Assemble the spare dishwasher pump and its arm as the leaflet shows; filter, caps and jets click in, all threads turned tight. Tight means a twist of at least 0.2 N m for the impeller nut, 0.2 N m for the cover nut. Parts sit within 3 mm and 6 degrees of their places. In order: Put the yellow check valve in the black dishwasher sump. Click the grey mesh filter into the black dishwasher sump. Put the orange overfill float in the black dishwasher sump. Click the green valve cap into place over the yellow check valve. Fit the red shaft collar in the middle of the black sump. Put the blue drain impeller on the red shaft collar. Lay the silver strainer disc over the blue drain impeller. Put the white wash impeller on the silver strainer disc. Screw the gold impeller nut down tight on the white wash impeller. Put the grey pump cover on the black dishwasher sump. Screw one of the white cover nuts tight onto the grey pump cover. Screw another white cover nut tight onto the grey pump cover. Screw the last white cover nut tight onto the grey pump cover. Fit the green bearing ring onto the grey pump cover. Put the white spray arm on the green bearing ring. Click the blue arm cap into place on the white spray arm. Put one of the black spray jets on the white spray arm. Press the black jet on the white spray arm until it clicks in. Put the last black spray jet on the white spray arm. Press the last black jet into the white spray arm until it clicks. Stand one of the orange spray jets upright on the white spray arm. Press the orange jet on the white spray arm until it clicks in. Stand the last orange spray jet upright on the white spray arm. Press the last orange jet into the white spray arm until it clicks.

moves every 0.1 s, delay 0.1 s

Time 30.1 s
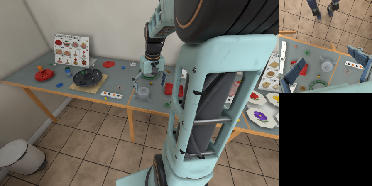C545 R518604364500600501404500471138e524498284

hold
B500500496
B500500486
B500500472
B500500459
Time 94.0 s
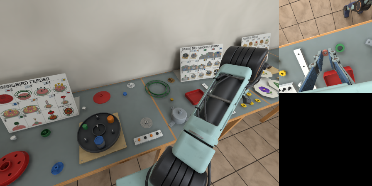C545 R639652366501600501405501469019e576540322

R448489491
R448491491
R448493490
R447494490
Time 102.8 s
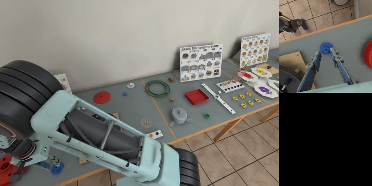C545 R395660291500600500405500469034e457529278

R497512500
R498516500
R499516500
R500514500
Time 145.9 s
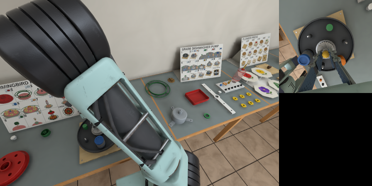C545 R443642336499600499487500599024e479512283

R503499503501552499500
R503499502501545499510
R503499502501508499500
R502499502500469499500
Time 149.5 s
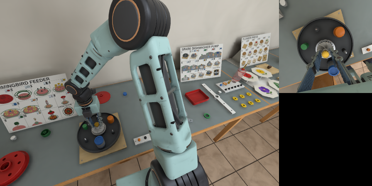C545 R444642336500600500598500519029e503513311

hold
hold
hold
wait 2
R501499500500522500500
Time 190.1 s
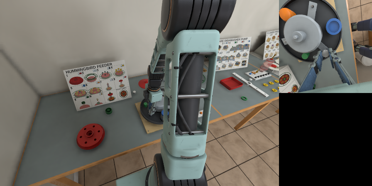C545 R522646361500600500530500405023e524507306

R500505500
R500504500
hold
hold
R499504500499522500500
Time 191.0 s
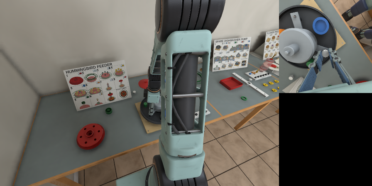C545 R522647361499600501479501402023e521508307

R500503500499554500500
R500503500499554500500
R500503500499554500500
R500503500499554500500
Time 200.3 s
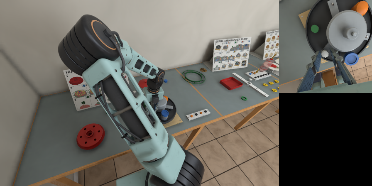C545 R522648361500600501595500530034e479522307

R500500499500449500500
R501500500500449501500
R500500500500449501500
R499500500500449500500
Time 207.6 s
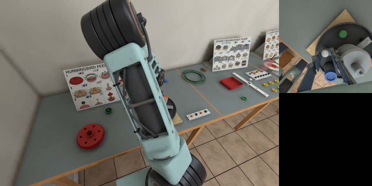C545 R522648361500600501509499600033e493514307

R499499500500449500500
R499500500500449500500
R500500500500449500500
R500500500500449500500
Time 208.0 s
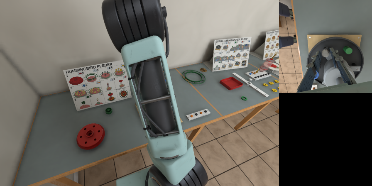C545 R522648361500600501437499577033e502511307

R500500500500448500500
R500500500500449500500e513498501
R500500500500449501500
R500500500500449501500
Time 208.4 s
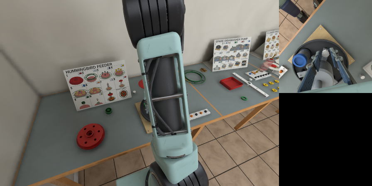C545 R522648361500600501401500510033e509509307

R501500500500449500500
R500500500500449500500
R499500500500449500500
R500500500500449500500
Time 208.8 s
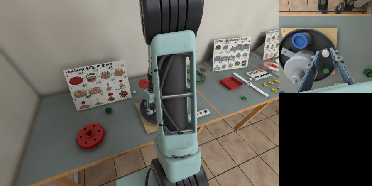C545 R522648361499600500422500437033e516508308

R500500500500449500500
R500500500500448500500
R500500500500448501500e510499500
R500500500500449501500
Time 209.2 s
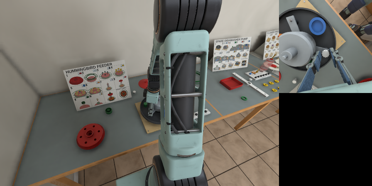C545 R522648361500600500489500401033e522508308

R499500499500453500500
R500500500500470500500
R500500500500490500500
hold
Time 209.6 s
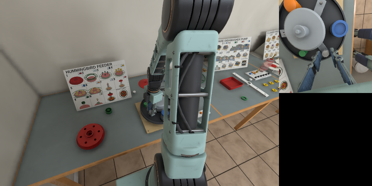C545 R522648361500600500550500414033e525508308

R500500500500500500467
hold
hold
R500500500
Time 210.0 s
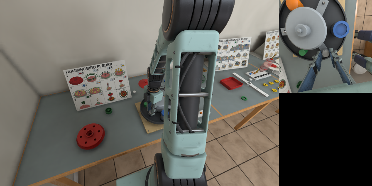C545 R522648361500600500552500414024e525508308

hold
hold
hold
hold
R500500500500522500500
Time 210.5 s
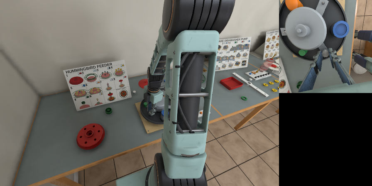C545 R522648361500600500552500414023e525508308

R500500500500544500500
R500500500500551500500
R500500500500551500500
R500500500500552499500
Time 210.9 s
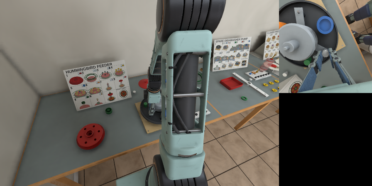C545 R522648361499600500492500400023e522508308

R500500500500551499500
R500500500499551500500
R500500500499551500500
R500500500500552500500
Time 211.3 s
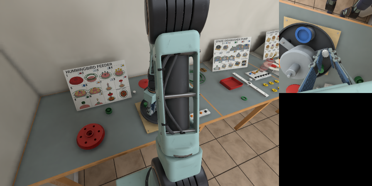C545 R522648361499600500425500434023e517508308

R500500500500552500500
R500500500499551500500
R500500500499550500500e481503500
R500499500500552500500
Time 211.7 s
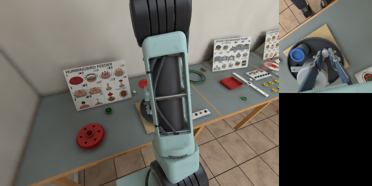C545 R522648361499600500400499506023e511509307

R500499500500551499500
R501499500500552499500
R501499500500551500500
R501499500500551500500
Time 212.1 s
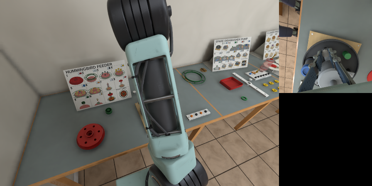C545 R522648361499600501433499574023e503511307

R501499500499552499500
R501499500499552499500
R501499500500552499500
R501499500500551499500e476511499
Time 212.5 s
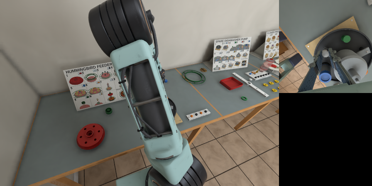C545 R522648361499600501505499600023e496513307

R501499501500552500500
R501499501500552500500
R501499501499552500500
R501499501499551500500
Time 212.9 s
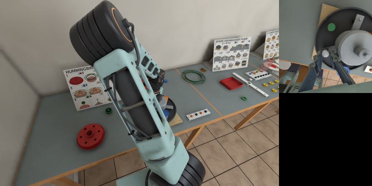C545 R522648361499600501574500567023e486518307

R501499501500550500500
R501498501500550499500e477518500
R501498501500545499510
R501498501500507500500
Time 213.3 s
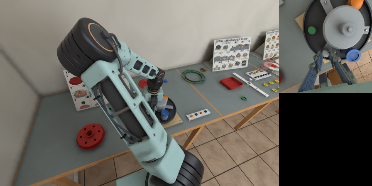C545 R522648360500600500600500497023e477524307

R501498501500467500500
R501500499500448500500
R500501499500445499500
R500500499500446499500e518488499
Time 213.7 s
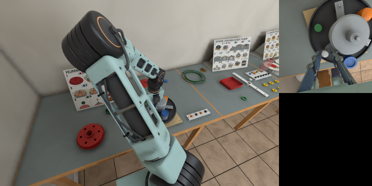C545 R522648361500600501591500542033e480522307

R500500499500445500500
R500500500500447500500
R500500500500447500500
R499500500500446500500
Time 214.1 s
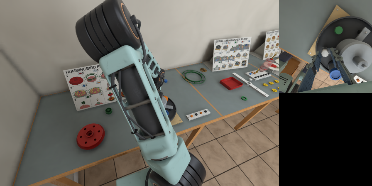C545 R522648361500600501531499595033e489516307

R500500500500446500500
R500500500500447500500
R500500500499447501500
R500500500499446501500
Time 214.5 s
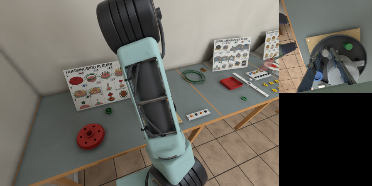C545 R522648361500600501451499587033e499512307

R500500500500446500500e515496500
R499499499501446500500
R499500499500446500500
R500500500500446500500
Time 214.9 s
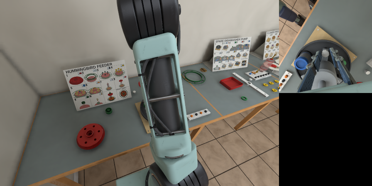C545 R522647361500600501403499524033e507510307

R500500501500446501500
R500500500500445501500
R500500500500446500500
R500500500500445500500
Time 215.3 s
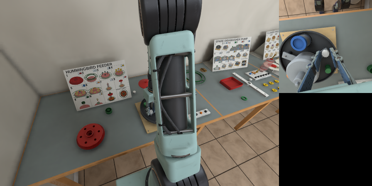C545 R522648361499600500416499445033e514508307

R500500500500445500500
R500500500500447500500e511499500
R500500499500446500500
R500500499500447501500
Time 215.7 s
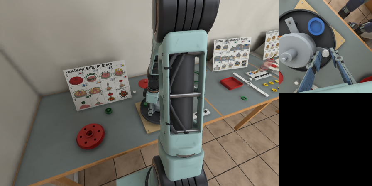C545 R522648361500600500484500401033e520508308

R500500500500446501500
R500500500500445500500
R500500500500449500500
R500500500500469501500
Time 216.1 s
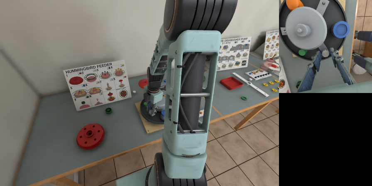C545 R522647361500600500561500420033e526508308

R500500500500489501500
hold
R500500500500500500467
hold
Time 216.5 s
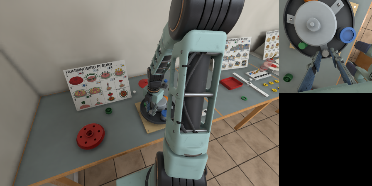C545 R522647361500600500575500433033e529508308

hold
hold
hold
hold
